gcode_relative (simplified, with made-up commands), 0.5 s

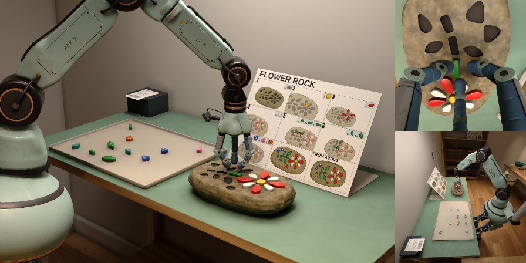R 395 -344 95, 0 0 -100, 92 -40 0, 24, tips 0 -20 147, 17 10 147, -17 10 147. Base. Camera -817 -1281 753, 70 62 -35, 66 -75 0

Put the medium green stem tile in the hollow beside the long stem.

G91 G1 X29.3 Y109.5 Z3.8 A0.2 B-0.2 C2.6 S23.8
